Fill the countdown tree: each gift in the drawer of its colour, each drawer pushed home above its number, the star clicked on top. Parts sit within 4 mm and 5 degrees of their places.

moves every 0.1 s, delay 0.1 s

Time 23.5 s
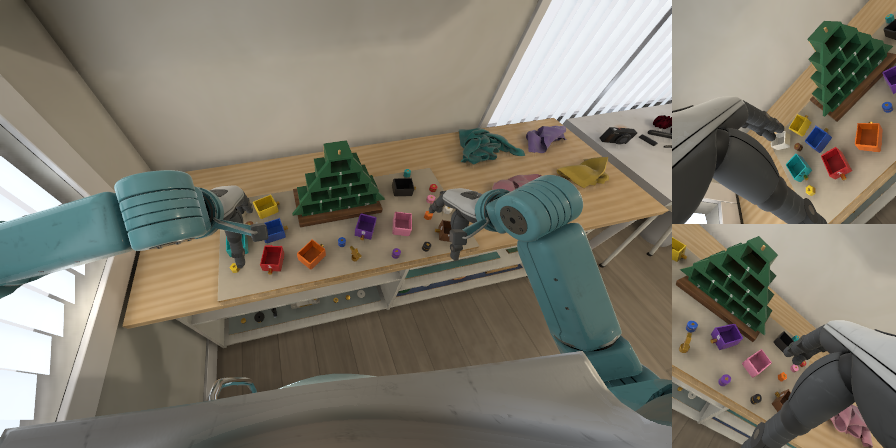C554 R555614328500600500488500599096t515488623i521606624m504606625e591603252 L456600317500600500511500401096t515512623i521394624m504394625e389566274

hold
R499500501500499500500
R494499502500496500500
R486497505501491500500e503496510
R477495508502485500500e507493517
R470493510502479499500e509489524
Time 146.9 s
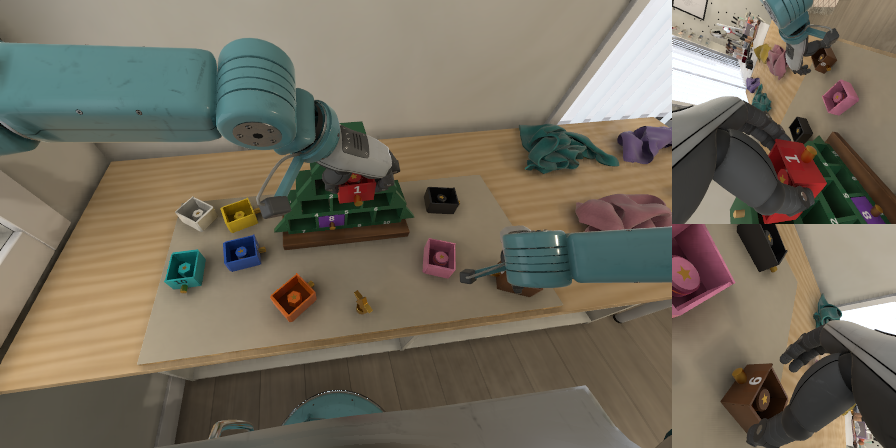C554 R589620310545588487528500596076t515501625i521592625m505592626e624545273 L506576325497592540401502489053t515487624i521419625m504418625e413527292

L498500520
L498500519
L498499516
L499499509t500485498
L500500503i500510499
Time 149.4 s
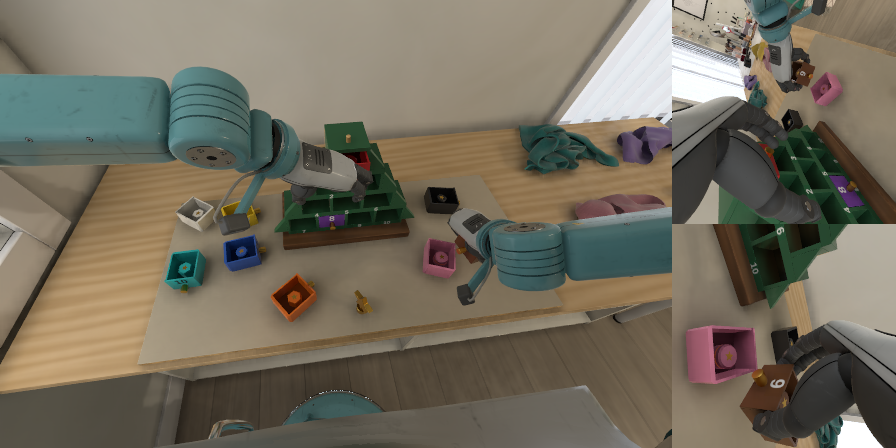C554 R564613320546587519460500592054t515512625i522580626m504581626e619542280 L495581323498592540401502489076t515499624i521408626m504408625e402530288

R454500507500459500500t501515498e496494506 L498500516
R453501500500459501500t501514499i500491499 L499500513
R452501493500459501500t501513499e493498508 L499500508
R453500489500461501500t501512499i500492499
R455501487500466501500 L501500494
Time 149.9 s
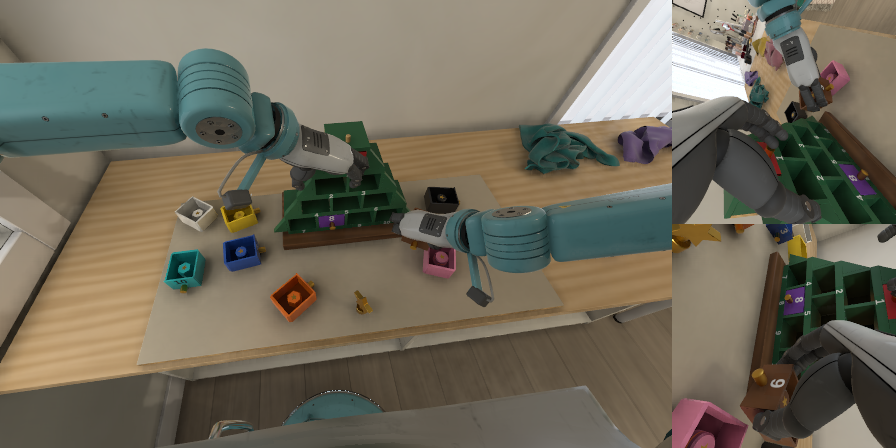C554 R538613324520586546408501539053t515512625i521580626m504581626e616540284 L494581330497592539401502489076t515499624i521408626m504408625e403530288

R460503490500472500500m500496499 L500500488500499500500
R467506495499479500500 L493500483500494500500
R473508501500485501500 L483502481499486500500
R483510506500490501500 L468505488499475500500
R492511509500494500500t500514498m500495499 L457509498498465500500
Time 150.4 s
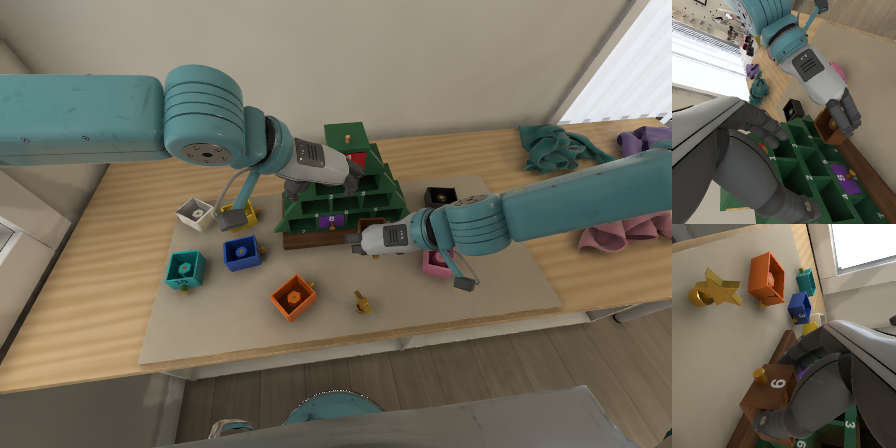C554 R517615321497586550400500493053t516512625i521580625m504581626e605537295 L491581324494592539402502479076t515499624i521408626m504408625e400531286

R498507507 L457515504498459500500e489508494
L462522505498457500500e498511500
L468529505498457499500e507517505
R500500500t500513499 L471533505498457499500e512521508
L472537505499457499500e516525509
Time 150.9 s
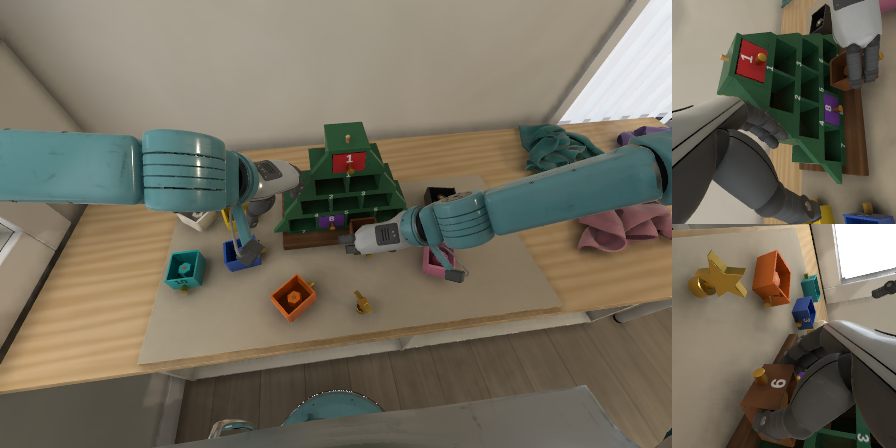C554 R515618323494586550401500487053t515512624i521580625m504581626e603538297 L469590324472593522441502419076t515499624i521408626m504408625e396537284

L474539505499458499500e517528508
Rt500512499m500496499 L474542504499459499500e516530505
L475543504499462499500
L482538503500473500500
L490531501500483500500
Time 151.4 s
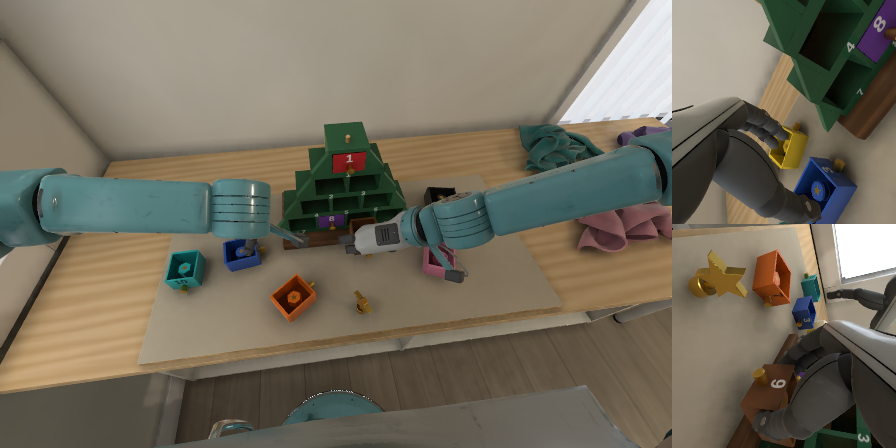C554 R515618323494586550401500487053t515512624i521580625m504581625e603538297 L455611325468595496513500401076t515499624i521408626m504408625e403551287

Rt500514499 L496517500500492500500
L499506500
hold
hold
R499500502501500501500
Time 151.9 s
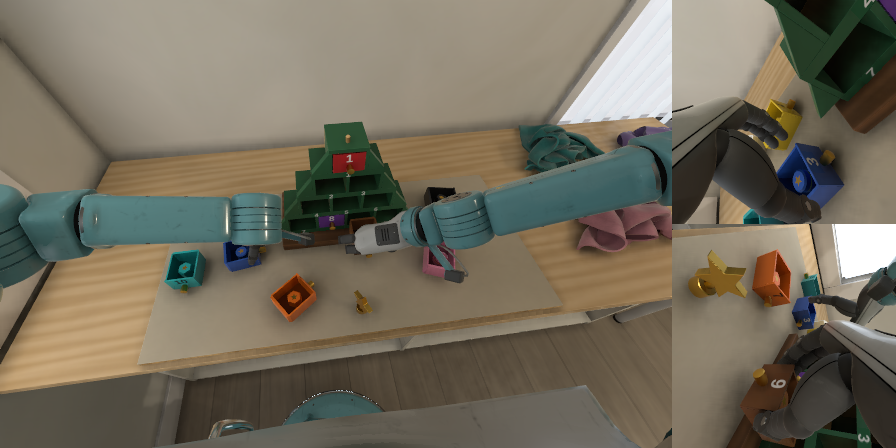C554 R515619323494586550401500487053t515512625i521580625m504581625e603538297 L452620325469595491528500404076t515499624i521408626m504408625e405557286

R498499505502500502500
R498499510
R498500514
R497500518
R497500520
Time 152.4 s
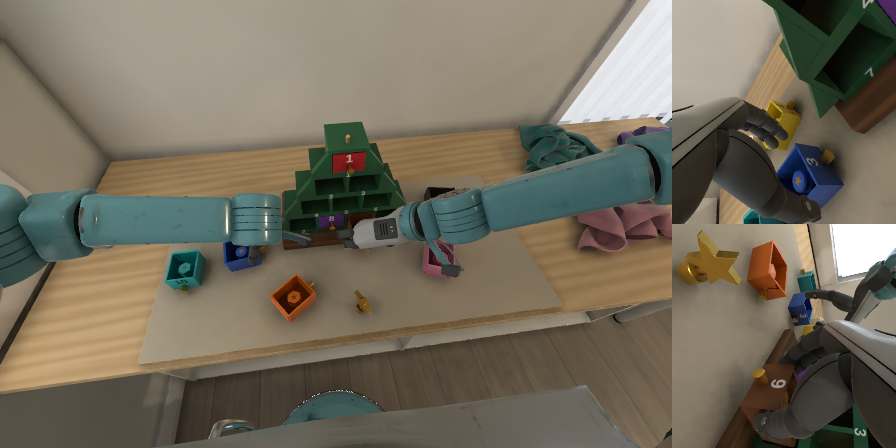C554 R514618328492585551401499487053t515512625i521580625m504581625e601538298 L452620325469595491528500404076t515499624i521408626m504408625e405557286

R498500519
R498500516
R498500510
hold
hold
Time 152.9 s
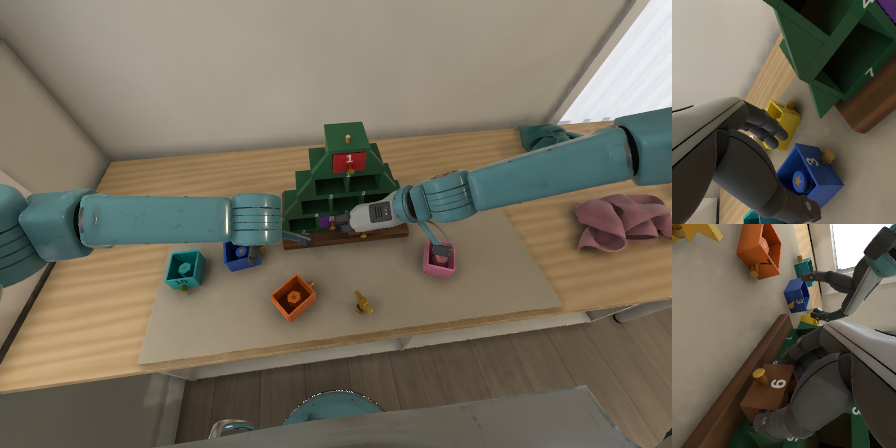C554 R513618336492585551401499487053t515512625i521580625m504581625e597535301 L452620325469595491528500404076t515499624i521408626m504408625e405557286

R500500500t501511499i500493499 L500513500t500497500i500502500m500503500
R500500501t500504500i500498500m500499500 L500524499500499500500t500491500i500508500m500508500
Rt500499500i500501500m500501500 L499520499t500488500i500511500m500512500e503508499
Rt500499500i500501500m500502500 L500509500t500497500i500501500m500501500e501501500
Rt500499500i500502500m500503500 L500503500t500487499i500508499m500504499
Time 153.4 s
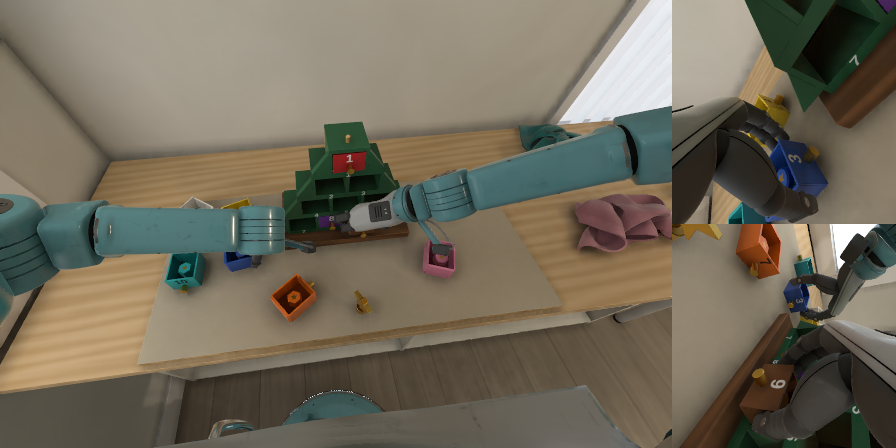C554 R513618336492585551401499487055t515511625i521581625m504581625e597535301 L452627325469594491529500404061t515491624i521415626m504415625e406560286

Rt500498500i500503500m500503500 Lt500497500i500504500m500504500
Rt500495500i500506500m500506500 L500500500499500501500t500501500i501500500
R500501498t500491500i500510500m500510500 L501498500499501502500t501489499i500508500m500503500
R503503485t500493500m500511500 L503489498499503502500t502474495i499516498m500506498
R507506472m500505500 L507479495500506501500t502466493i499520497m500509498
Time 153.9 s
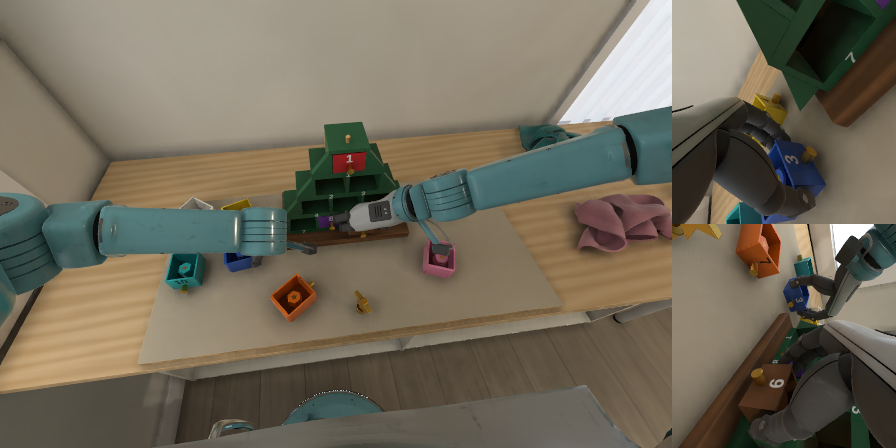C554 R513619335492585552401499487072t515503625i521590626m504590625e599537300 L452627325467594490528500404054t515487624i521419626m504418626e407560286

R515507472 L519475488500513500500t502472494i499518497m500508498
R523508479m500499500 L527476483500517500500t501475495m501509498
R527508488m500499500 L520485487500512500500t501480497i500514498m501508499
R527507496 Lt501484498i500512499m500506499
R516504505 Lt501487498i500509499m500505499
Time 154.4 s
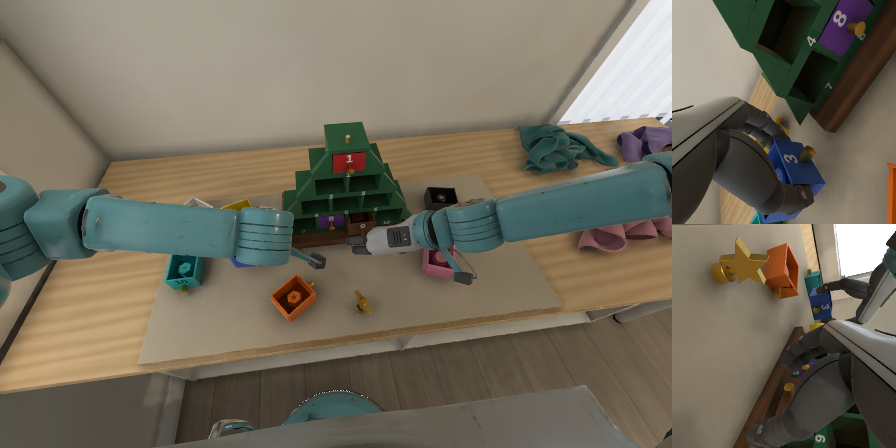C554 R522622324492585552401499488077t515501625i521593625m504593625e608541292 L461617320465594497508500400052t515486624i521419625m504418625e408556288

R504501512 Lt500489499i500507500m500504500
R498500516 Lt500491499
R497500518 Lt500489499
R498500517 Lt501487499i500509499
R499500513 L504499498500503500500t501486499m500505499
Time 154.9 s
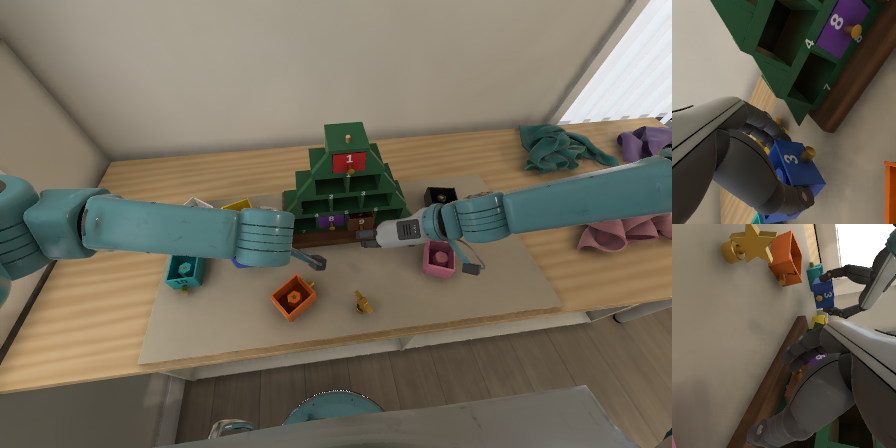C554 R525623331492585552401499487077t515501625i521593625m504593625e607538294 L461617320465594497508500400054t515487624i521419626m504418626e408556288

R499499508 L522491486500515500500e507492506
L540482473500528500500t501486498e513487510
R501500495 L549478469500536500500e516485510
R504499486 L549478472500540501500e516483509
R512495474 L549478480500541501500e513480508
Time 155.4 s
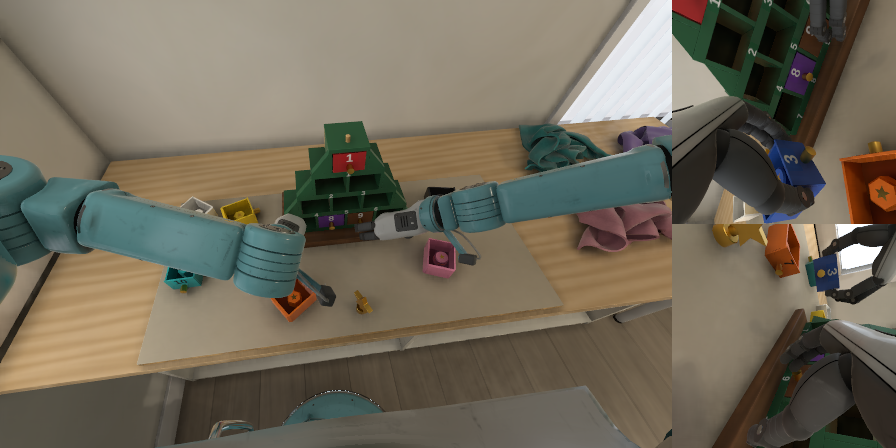C554 R525623333492585551401499487077t515501625i521593625m504593625e606538294 L475610311466594510473500404053t515487624i522419626m504418626e413551291

R521491465 L548477490500541500500e509478506
R532486463 L546476502500540499500e504475504
R538483465e537489451 L543477512500539499500e502475503
R535483471e533492450 L538479519500534499500e503477502
R528487477e526499452 L533481521500528499500
